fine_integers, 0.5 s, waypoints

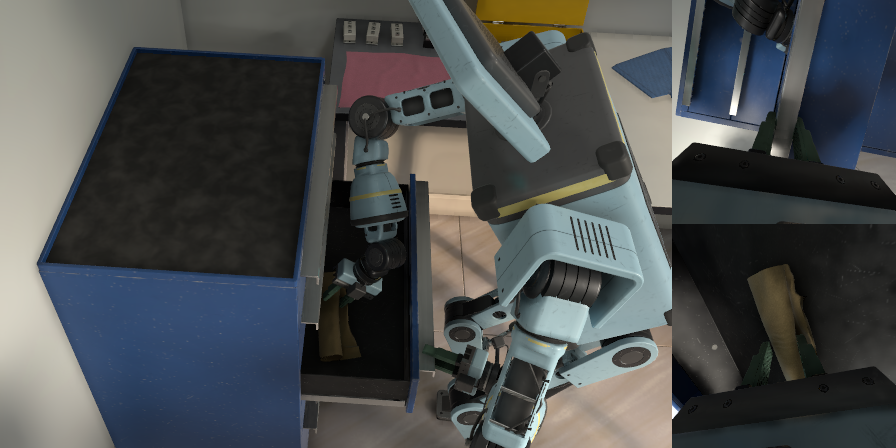R 441 -81 540, 53 0 -85, -85 -1 -53, 36. L 229 115 623, 94 -33 1, 1 0 -100, 24. Base. Camera 406 990 1961, 3 -68 -73, -100 -6 3
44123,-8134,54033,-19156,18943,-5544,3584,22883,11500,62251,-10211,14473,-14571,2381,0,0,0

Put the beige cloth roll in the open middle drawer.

41967,-8152,57600,-19148,18942,-5556,3582,22755,11554,62165,-10130,14533,-14513,1191,-27,3,3
